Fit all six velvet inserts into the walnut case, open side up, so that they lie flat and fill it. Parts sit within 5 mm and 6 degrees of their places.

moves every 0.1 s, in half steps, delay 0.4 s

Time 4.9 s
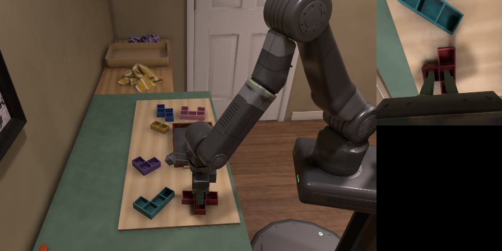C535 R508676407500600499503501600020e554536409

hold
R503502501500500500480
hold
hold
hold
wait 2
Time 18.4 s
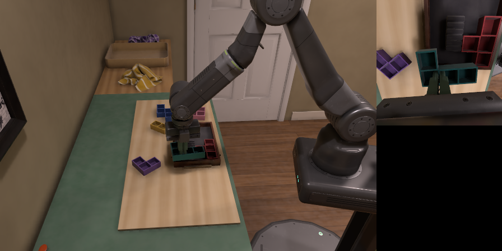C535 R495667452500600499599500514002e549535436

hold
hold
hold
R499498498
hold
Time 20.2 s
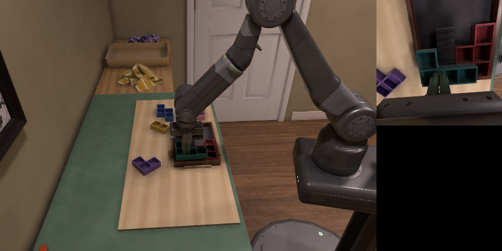C535 R497673457500600501600500507002e546537438

R502504499
hold
hold
hold
hold
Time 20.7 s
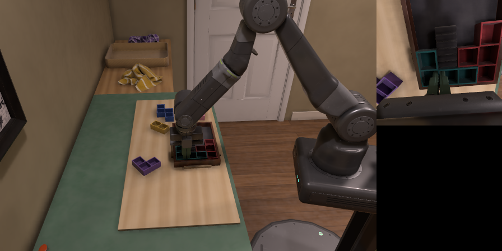C535 R497677457501600502600499506002e543540438

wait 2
R500494500
R500484500
R500468500
R497456499500496500500
R479454494500486500500
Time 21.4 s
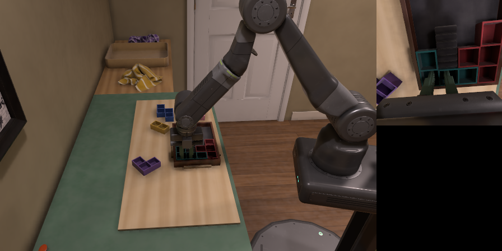C535 R497678457500600501600500507020e543540438

R457460489500474500500
R433476480498460501500
R414490475498450501500
R407504473500446500500
R412512475500448500500
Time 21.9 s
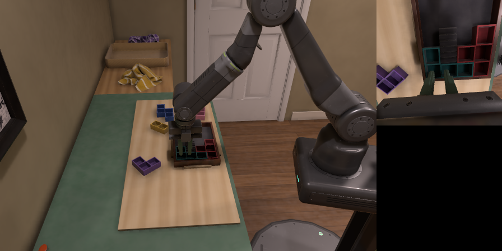C535 R495669456500600501599500511020e547536438

R429514481500458500500
R449512485498470501500
R470506491498482501500
R486502496500492500500
hold
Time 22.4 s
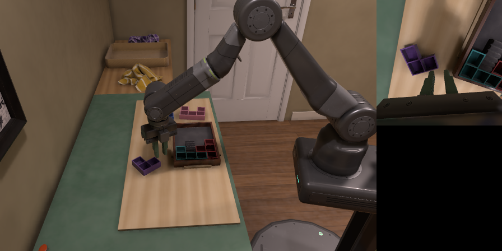C535 R472668450500600501585500553020e538545435

hold
R503498501
hold
hold
hold
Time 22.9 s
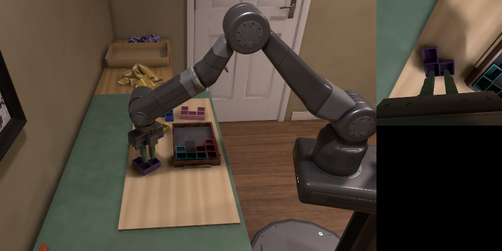C535 R464670447500600500575500566020e534551433

R503506501500498500500
R503514501
R503524501
R503530501
R502530499
R502524499499500503500
R502516499
R503508501500500500500
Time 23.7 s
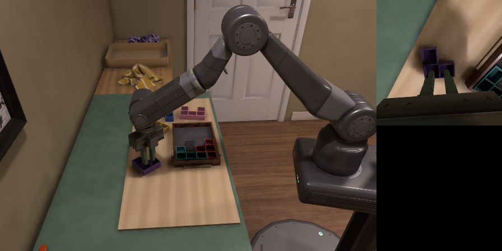C535 R464673448500600500575500566020e532553433

hold
hold
R500498500500500500480
hold
hold
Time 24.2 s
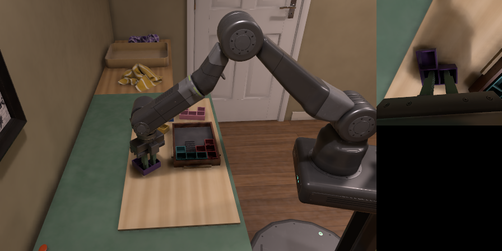C535 R464679448500600500575500566020e530556433

hold
hold
hold
R503492501
R503480501
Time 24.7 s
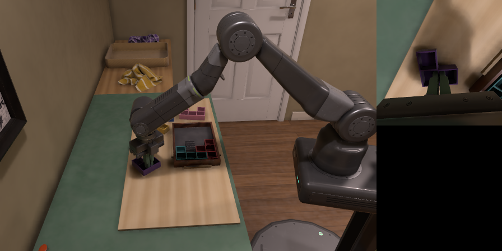C535 R464679448500600500575500566002e530556433

R503460501
R503444501
R504440505500506500500
R508448512500516500500
R515464529500536500500
R525482545500554500500
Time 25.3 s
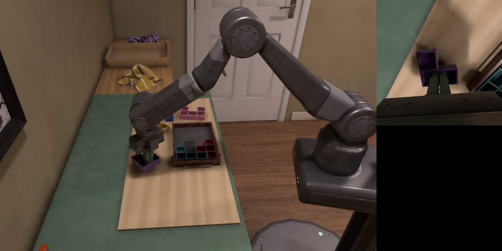C535 R464673448500600500575500566002e532554434

R530492555500568500500
R532498561500576500500
R533498563500578500500
R533498563500578500500
R532498561502578499500
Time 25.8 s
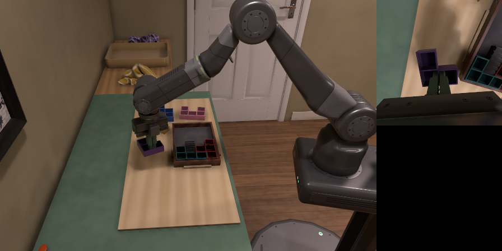C535 R468663455500600500592500539002e537546437

R532498561502578499500
R534498561500578500500
R535498562500578500500
R532502561501578502500
R532506561500576500500
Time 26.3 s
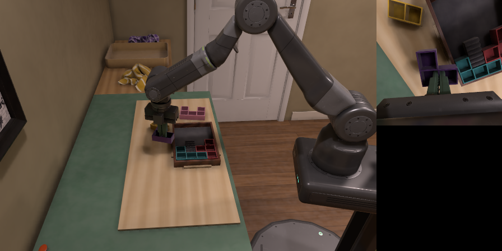C535 R476663472500600500594500467002e541543446

R531512559500574500500
R530518555502570499500
R525518545502558499500
R519516532500542500500
R512510517500526500500
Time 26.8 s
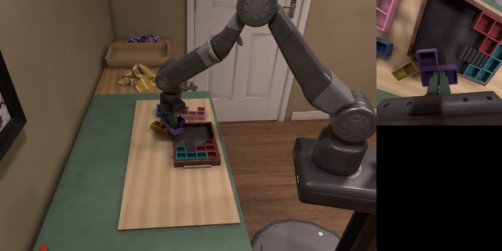C535 R485664489500600499548500412002e544542456

R507504508500512500500
hold
hold
hold
R499502498
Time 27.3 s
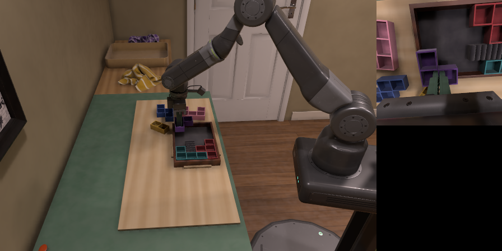C535 R490669499500600500508500400002e544544462

R499506498502502499500
R501512497
R502516499
R502520499
R502524499
R500524500
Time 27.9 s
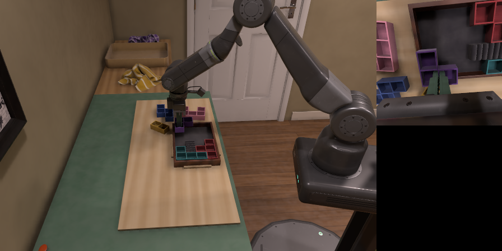C535 R490670499500600500506500400002e544544463

R498520501
R500510500
R502504499501500502518
R502500499
hold
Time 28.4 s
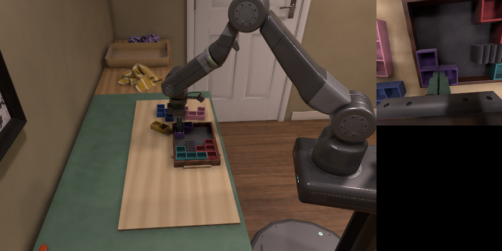C535 R489676499501600500507500400002e541548464

hold
hold
hold
hold
hold
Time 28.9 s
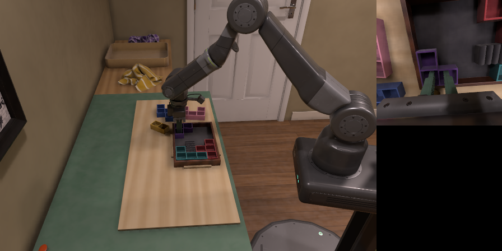C535 R489677499500600501507501400020e540549464

R502492499
R502484499
R502470499
R499458504
R492454521
R484460543
R476474569
R471490587
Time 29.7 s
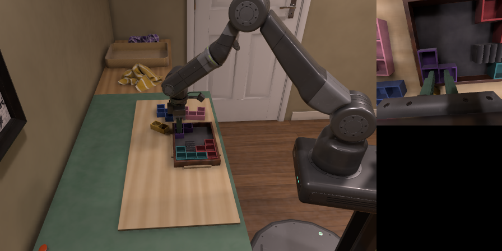C535 R489674499500600501507501400020e542547463

R469504594500498500500
R470512589
R474514571
R481512552500500500500
R491506530
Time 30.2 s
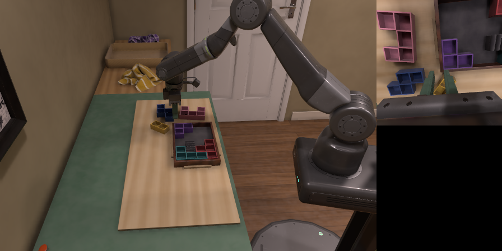C535 R484666513500600500506500400020e542549470

R496502514
hold
hold
hold
hold
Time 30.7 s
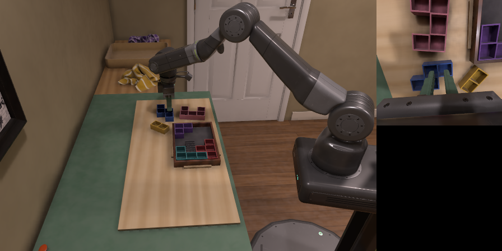C535 R478669531500600500507500400020e538561480

hold
hold
R501498497
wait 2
R501504497
R501514497
R501524497
R501528497
R501528497
R501526497
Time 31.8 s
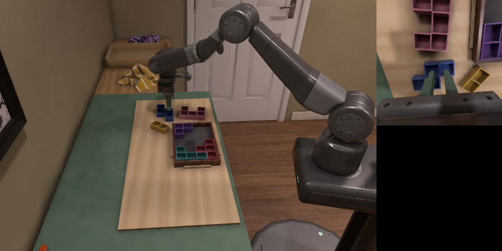C535 R478670532500600500507500400020e538562481

R501516497
R501508497
hold
R502500499
R502498499501500502480
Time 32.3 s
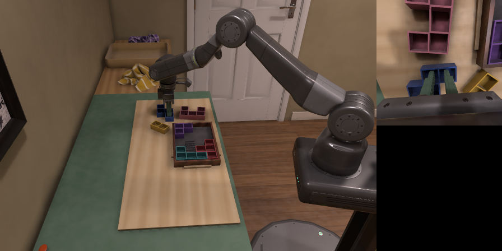C535 R477678531500600500507500400020e536566482

hold
R501498497500500500500
hold
hold
hold
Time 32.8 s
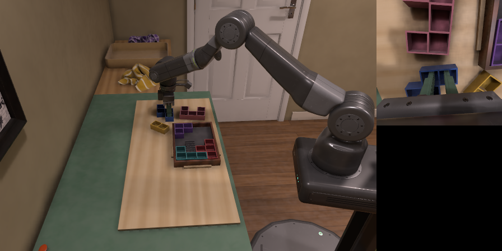C535 R477679531500600500507500400020e535567482

R501492497
R501482497
R502462499
R504446499500498500500
R507440496500494500500
R513448489500486500500
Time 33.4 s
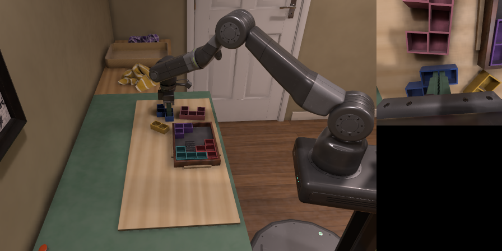C535 R477678531500600500507500400002e535566482

R528464476500466500500
R542480466500446500500
R552492460500434500500
R557496456500428500500
R561498453500426500500
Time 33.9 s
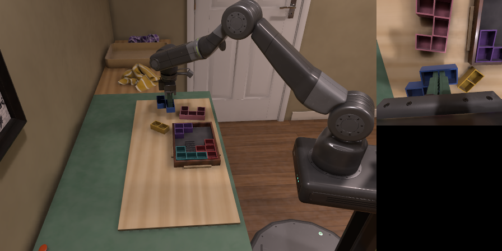C535 R479665530500600500516500401002e539559480

R561498453500426500500
R559500454500426500500
R559504456500426500500
R557510456499428498500
R554514460499432498500
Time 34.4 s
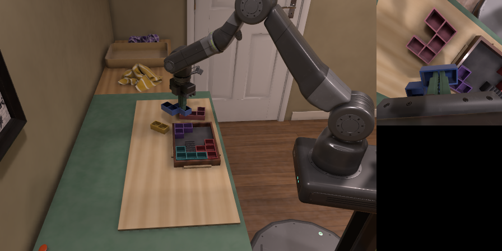C535 R494664519499600500572500431002e547546474

R544516467500444500500
R534514475500458500500
R520508483500476500500
R510502491500488500500
hold
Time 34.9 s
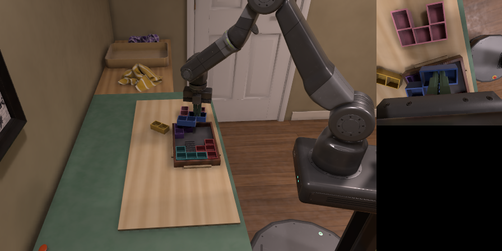C535 R509667508500600500600500491002e554537468

R502498499
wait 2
R502502499
R502506499
R502512499
R502516499
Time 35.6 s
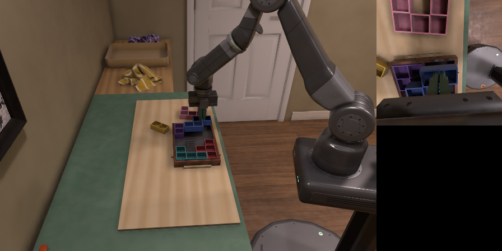C535 R513668505500600500600500507002e555536467

R502522499
R502526499
R500524500
R500518500500502500500
R502510499
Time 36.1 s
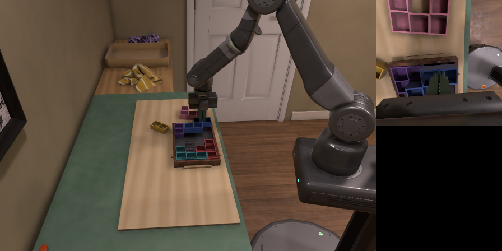C535 R513671505500600500600500507002e553537468

R502504499500500500518
hold
hold
hold
hold
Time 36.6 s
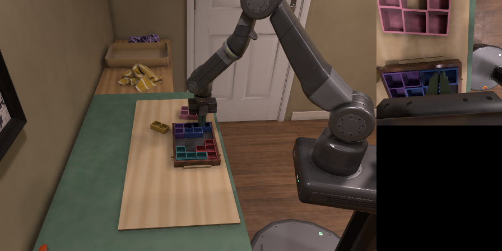C535 R513677505500600500600500506002e550541470

hold
hold
hold
R502494499
R502486499
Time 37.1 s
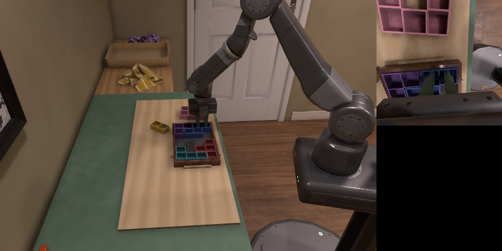C535 R513677505500600499600500507020e550541470

R502472499
R499460504501502502500
R495458525501504502500
R492466549500508500500
R488484573499512498500
R486500586500514500500
R488508580502512499500
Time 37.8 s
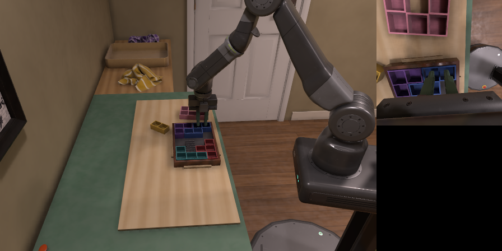C535 R513672506500600500600500506020e553538469

R490508562502510499500
R495504537
R499502517501504502500
hold
R500498500
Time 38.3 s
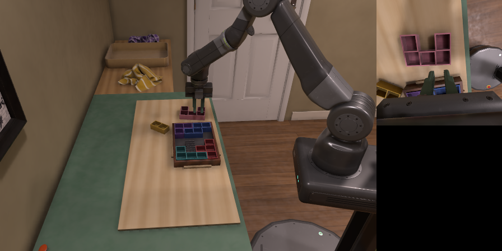C535 R509669525500600500600500496020e553542478

hold
R501498497
hold
hold
R501506497
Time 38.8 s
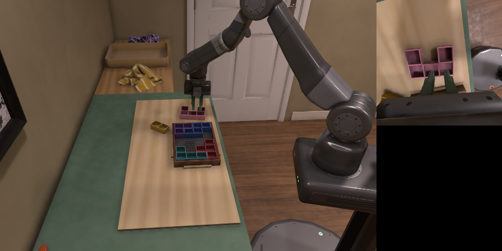C535 R508670530500600500600500492020e552545481

R501514497
R501524497
R501528497
R501528497
R501524497
R502516499
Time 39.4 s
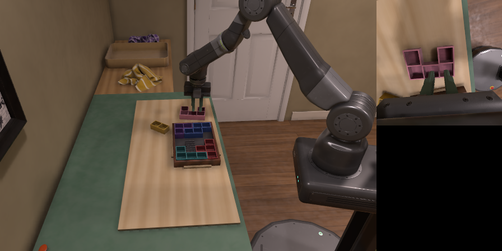C535 R508672530500600500600500493020e552546482

R502508499
R501502497
hold
hold
R500498500500500500480
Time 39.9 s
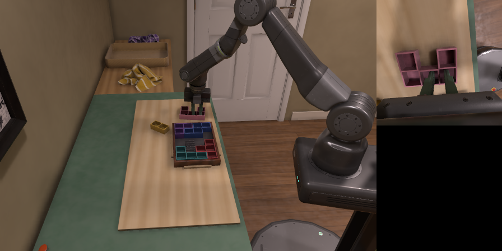C535 R508679530500600500600500493020e549550484

hold
R501498497
hold
hold
hold
hold
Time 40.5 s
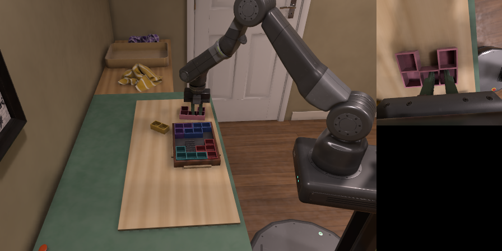C535 R508679530500600500600500493020e549551484

hold
R502492499
R502482499
R501462497
R501446497
R501440496502494499500
R499448492500484500500
R496466480500466500500
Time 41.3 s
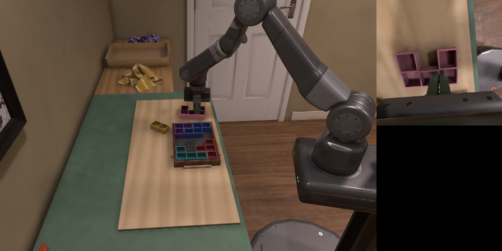C535 R508677530500600500600500493002e549549483

R493482473500446500500
R491492465500434500500
R490496463500428500500
R492498463500426500500
R492498463500426500500
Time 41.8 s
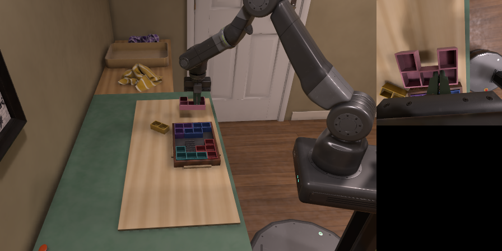C535 R508665528500600500600500506002e554542479

R490498463500426500500
R490498461500424500500
R492498463500424500500
R492498463500426500500
R492498463500426500500
